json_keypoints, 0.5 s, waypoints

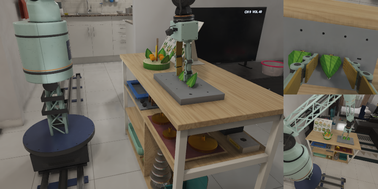R 673 -546 804, 7 0 -100, 0 100 0, 73. Camera 218 -1436 1119, 25 88 -40, 96 -27 0
{"arm": {"points": [664.3, -545.6, 923.6, 672.6, -592.2, 803.9, 672.4, -499.2, 803.9]}}

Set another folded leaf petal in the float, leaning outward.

{"arm": {"points": [663.8, -545.6, 924.5, 671.8, -581.1, 804.9, 671.6, -511.2, 804.6]}}
